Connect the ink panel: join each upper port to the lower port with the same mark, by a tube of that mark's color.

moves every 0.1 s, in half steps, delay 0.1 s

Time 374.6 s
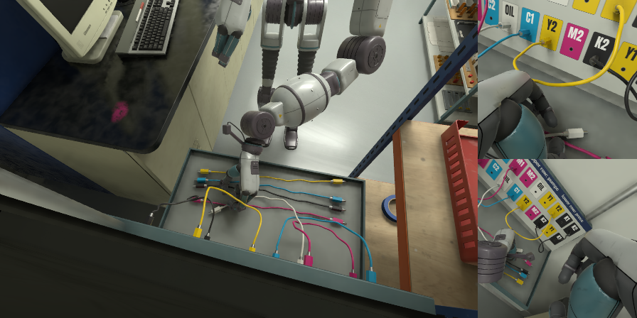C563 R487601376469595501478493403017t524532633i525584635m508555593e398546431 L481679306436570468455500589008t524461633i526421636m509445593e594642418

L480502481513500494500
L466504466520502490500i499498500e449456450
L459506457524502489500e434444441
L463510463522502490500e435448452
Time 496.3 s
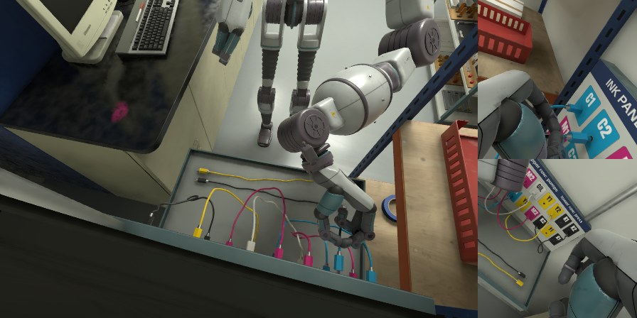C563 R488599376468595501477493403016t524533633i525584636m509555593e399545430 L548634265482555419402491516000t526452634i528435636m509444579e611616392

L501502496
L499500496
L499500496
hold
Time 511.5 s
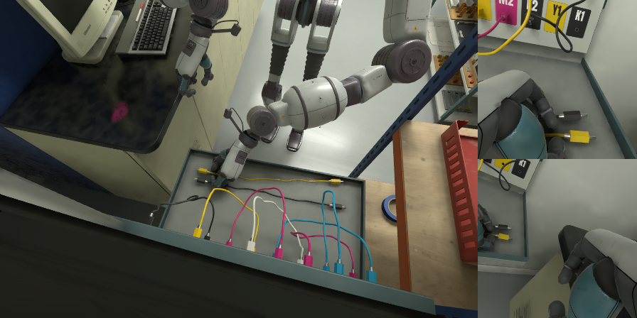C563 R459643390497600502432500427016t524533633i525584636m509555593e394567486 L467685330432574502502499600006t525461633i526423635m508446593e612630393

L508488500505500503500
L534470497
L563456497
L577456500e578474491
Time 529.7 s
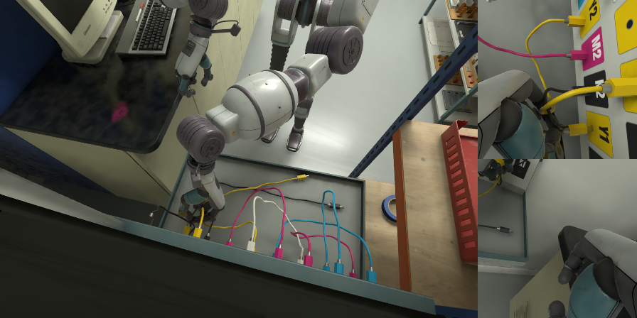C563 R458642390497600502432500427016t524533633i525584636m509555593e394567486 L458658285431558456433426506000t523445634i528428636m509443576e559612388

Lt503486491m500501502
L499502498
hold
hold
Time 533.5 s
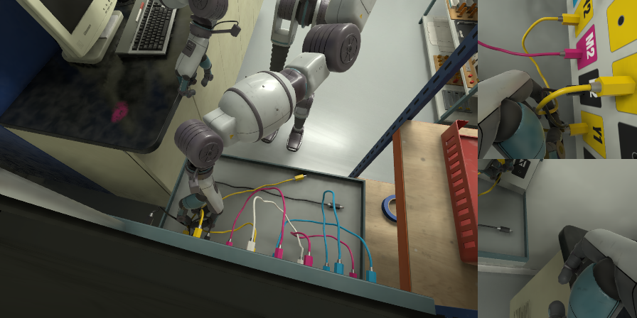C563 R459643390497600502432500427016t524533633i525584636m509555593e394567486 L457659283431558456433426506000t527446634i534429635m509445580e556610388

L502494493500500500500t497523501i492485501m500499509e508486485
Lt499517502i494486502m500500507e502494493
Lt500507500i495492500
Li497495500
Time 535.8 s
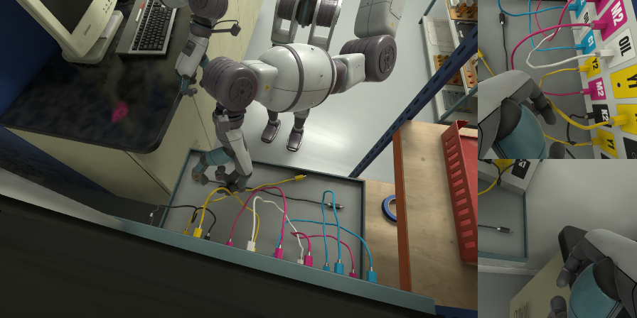C563 R459642390497600502432500427006t524540633i527577635m509554593e394567486 L479631300432561459429431515017t524467633i525416635m509445592e582618384

R515504486501496496500 L570474572494518487500e578520505
R532514474500490492500 L573488577494518485500e584522510
R553522458500482485500 L576496579492518486500e588522511
R566528446499478482500 L575502577491520484500e589518513
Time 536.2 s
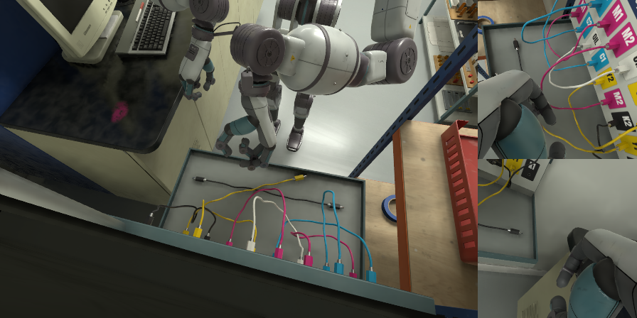C563 R463645386502600502436503423006t524540633i527577635m509554593e395568484 L493627315434565464425439527017t524467633i525416635m509445592e598623385

R572530439498476478500 L574512573491522484500e591512514
R576534436498474478500 L573526563491524482500e596508517
R577534435498472478500 L573546554490526480500e599504520
R579536434497474476500 L573560548490526478500e604502523
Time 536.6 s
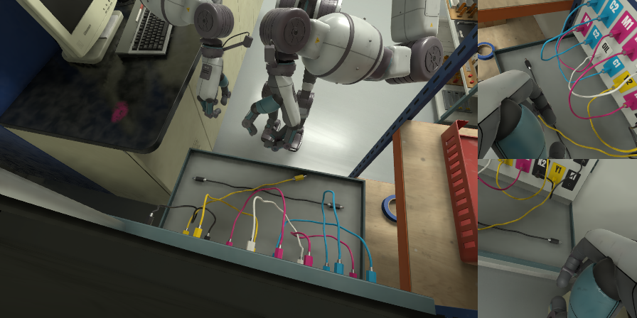C563 R479651374516599504452511413006t524540633i527577635m509554593e399572474 L509630330437571469424451543017t524467633i525416635m509445592e617626389

R579534434497474476500 L572568544490528478500e604496525
R579534434496474476500 L571570540488528478500e605490527
R577534433496474476500 L571570540488528478500e603484528
R577536435497474476500 L572570542488528478500e599480529
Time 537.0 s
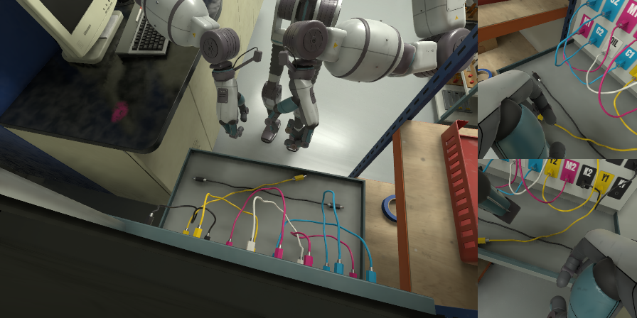C563 R497658360530595508472517406006t524540633i527577635m509554593e406577463 L524645339443578474428468561017t524467633i525416635m509445592e639625394

R579536434498474478500 L570572543488528478500e595478530
R579534433498474478500 L569572541488528478500e590474531
R579536433497474476500 L569572541488528478500e586470532
R575536432496476476500 L569568541488528480500e579468532
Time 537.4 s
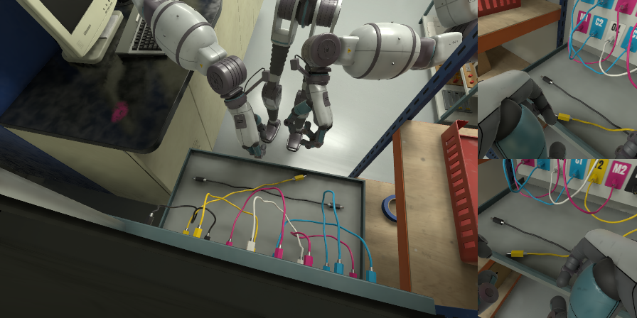C563 R514665347543589515493520402006t524540633i527577635m509554593e416583450 L539660349451584477438485577017t524467633i525416635m509445592e658621400

R568536431497478480500 L565566540488526480500e573470530
R554532431498484486500 L555554533491520484500
R537526430497490490500 L537536523495514489500
R521524440498496494500 L522522513498508494500
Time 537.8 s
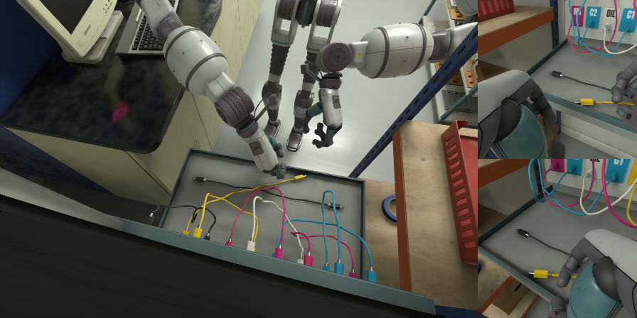C563 R527671333551583521510519402006t524540633i527577635m509554593e429588437 L552672356459589478451499587017t524467633i525416635m509445592e673615406

R511518456 L508510506
R504510476
R500504492 L498498501500500500500
L500500500
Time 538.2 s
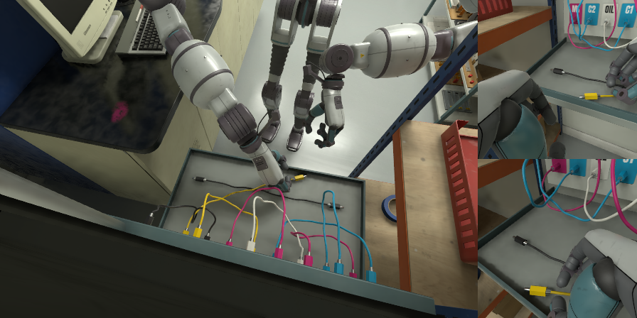C563 R529674325553582521512518402006t524540633i527577635m509554593e438592432 L553674357460589479453500588017t524467633i525416635m509445592e675614408

L500500500
hold
R503506495501496502500
R505514488503488503500
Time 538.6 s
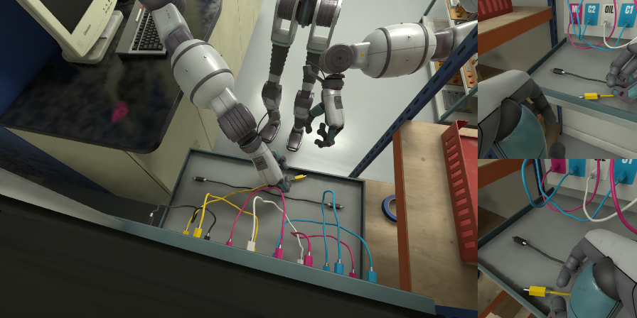C563 R529674325552583521511518402006t524540633i527577635m509554593e438592432 L553674357460589479453500588017t524467633i525416635m509445592e675614408

R508524485504482505500
R508532483504480507500
R507534488502484508500
R505526495501490504500
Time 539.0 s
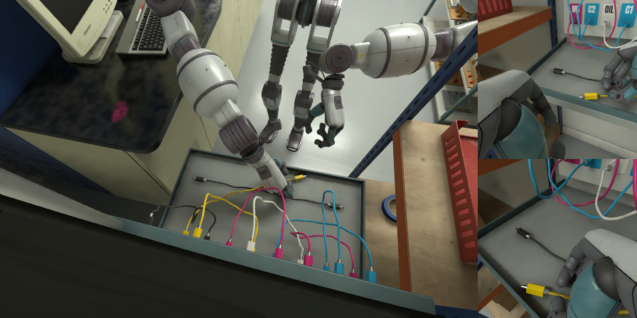C563 R530680322546584529523521405006t524540633i527577635m509554593e446595428 L553674357460589479453500588017t524467633i525416635m509445592e675614408

R500516500
R496508501500500500500
hold
Ri499501500
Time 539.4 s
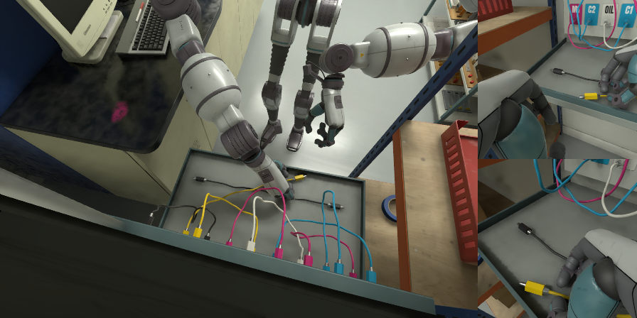C563 R531682322544584530525520405005t524540633i527577635m509554593e449597427 L553674358460589479453500588017t524467633i525416635m509445592e675614408

hold
Rt500504500i500497500
Rt499505500i500496501
Rt500505500
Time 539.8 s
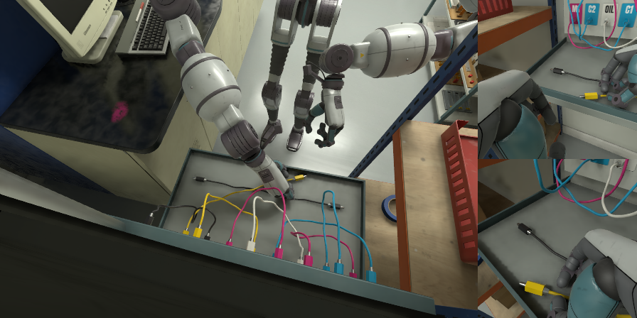C563 R531682322544585529525520405003t524542633i527575635m509554592e449597427 L553674358460589479453500588017t524467633i525416635m509445592e675614408

Rt500503500i501495500
Rt500503500i501495500
R499506502t500503500i501495500
Rt500504500i500495500
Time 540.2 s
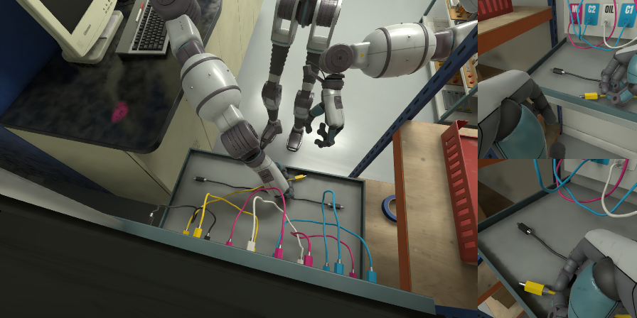C563 R531682322544585529525520405000t524546633i528569636m508554592e449597427 L553674358460589479453500588017t524467633i525416635m509445592e675614408

Rt500504500i500495500
Rt500504500i500495499
Rt500505499i501495498
Rt501506496i501494496
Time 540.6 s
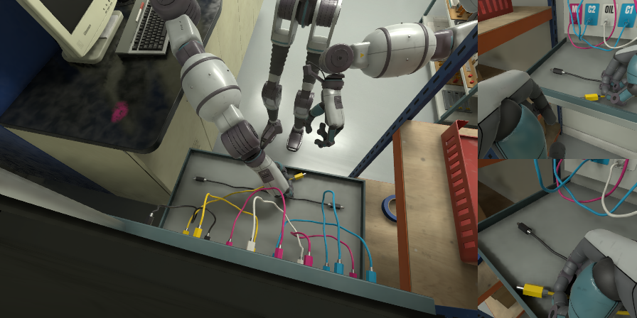C563 R531682322544585529525520405000t524548635i527566637m508554593e449597427 L553674358460589479453500588017t524467633i525416635m509445592e675614408

Rt503516490i504484490m500500497
Rt504525483i505476482m500499496
R499502502t505527482i506475481m500500496
R499490502i506475481m500500496
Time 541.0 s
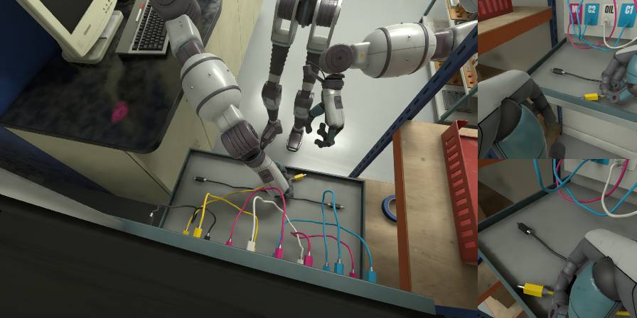C563 R531682322544585530525520405000t524549634i528565636m508554590e449597427 L553674357460589479453500588017t524467633i525416635m509445592e675614408

R499478502m500500496
R499466498m500500496
R499468498m500500496
R501482502m500500496
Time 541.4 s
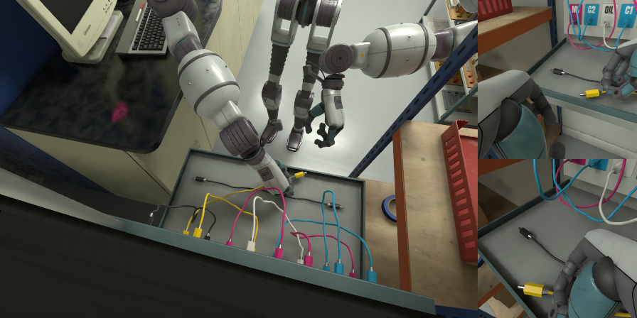C563 R530677322544584530525521405000t524549634i528565636m508554585e447595427 L553674357460589479453500588017t524467633i525416635m509445592e675614408

R501496502m500500496
Rm500500497
Rm500501497
hold
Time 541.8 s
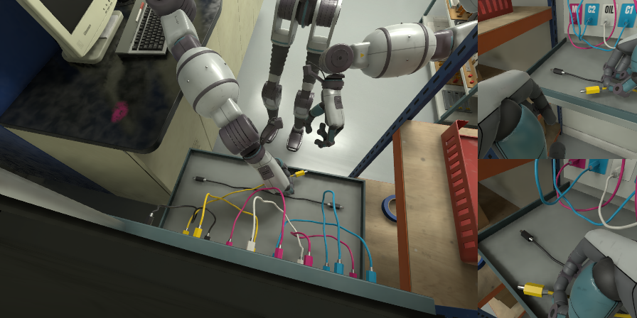C563 R531676322544584530525521405000t524549634i528565636m508554580e446594427 L553674357460589479453500588017t524467633i525416635m509445592e675614408

hold
R499494504500506500500e488488501
R496484509500512500500e473478507
R489470513500520500500e458468514
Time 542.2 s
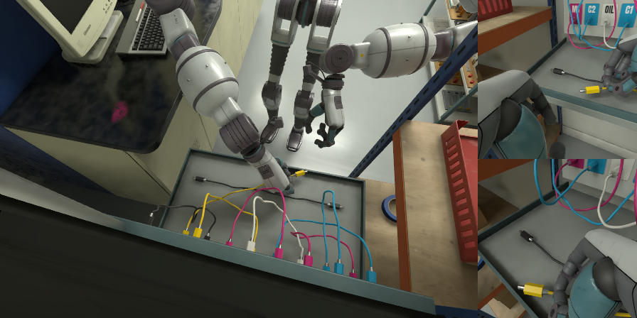C563 R531675322545584529522521405000t524549634i528565636m508555579e446593427 L553674357460589479453500588017t524467633i525416635m509445592e675614408

R484462517500526500500e450464520
R478452512499532498500e448458521
R475448509499536498500
R474446505499538498500
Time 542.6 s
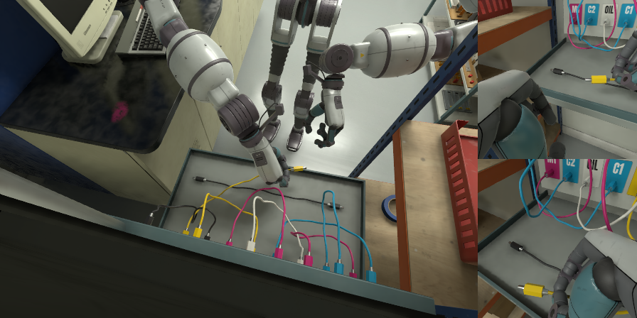C563 R527666325550584519503521402000t524549634i528565636m508555579e436585430 L553674357460589479453500588017t524467633i525416635m509445592e675614408

R476446504500538500500
R476444503500538500500
R476444503500538500500e472484520
R474448505499538498500e476488519
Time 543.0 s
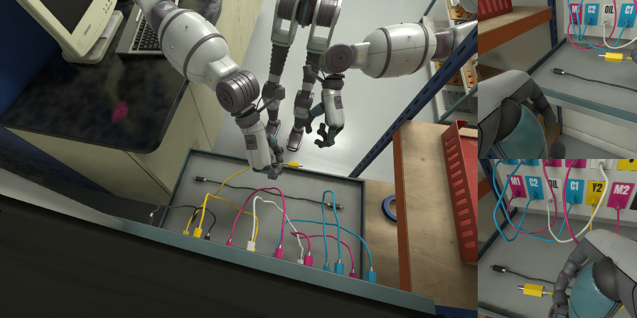C563 R522655325554584505476520405000t524549634i528565636m508555578e428580435 L553674357460589479453500588017t524467633i525416635m509445592e675614408

R476446503499540498500e481490515
R476446503500540500500e487492512
R478446504500538500500e491494507
R478446504500538500500e493492504
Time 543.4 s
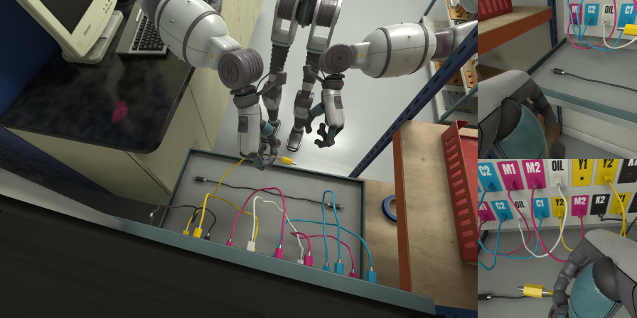C563 R517643325554584489451520415000t524549634i528565636m508555578e423578439 L553674357460589479453500588017t524467633i525416635m509445592e675614408

R478448504500538500500e496490499
R478446502500538500500e500486494
R478448502500538500500e504486491
R479450498501538502500e508486485
